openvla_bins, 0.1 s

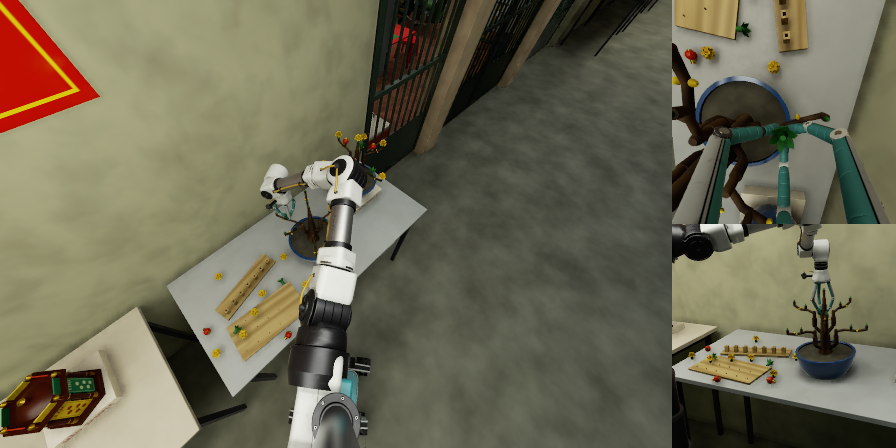R -237 -37 1220, 0 53 85, -37 -79 49, 8, tips 0 -12 198, 8 5 198, -8 5 198. Base. Head -83 58. Camera 1255, 0 -53 -85

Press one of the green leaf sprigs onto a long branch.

128 130 130 128 128 128 19 128 128 128 128 128 128 128 128 128 128 128 128 128 128
